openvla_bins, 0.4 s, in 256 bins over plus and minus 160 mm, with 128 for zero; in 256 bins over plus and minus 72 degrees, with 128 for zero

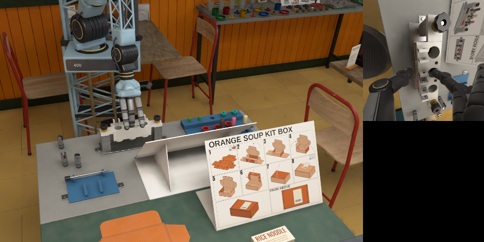R -214 -7 1592, 4 95 31, 26 29 -92, 43, tips 0 -35 176, 30 124 157, 0 31 178, -30 122 160. Base. Camera 1786, 3 -83 -55

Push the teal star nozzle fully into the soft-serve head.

130 124 111 128 128 128 65 128 128 129 128 129 127 128 129 129 128 129 127 128 128 128
